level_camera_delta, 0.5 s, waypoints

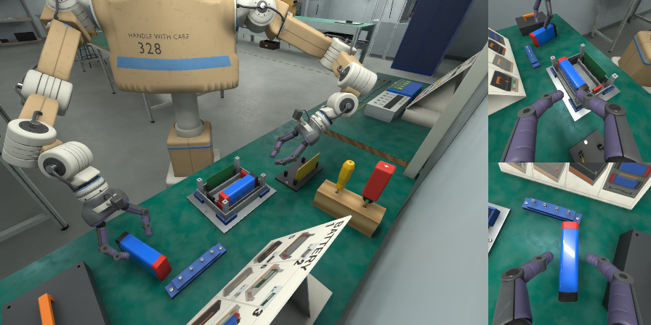R -251 484 285, 43 87 -25, -50 0 -87, 51, tips 0 -34 146, 0 34 147. L 106 406 527, -73 64 -22, -28 0 96, 18, tips 0 18 146, 0 -17 147. Base. Camera 578, 1 63 78, 100 -2 0

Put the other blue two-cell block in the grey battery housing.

R499521500500500500494t500505500i500495500 L500500500500500500499t500500500i500500500 B500500500
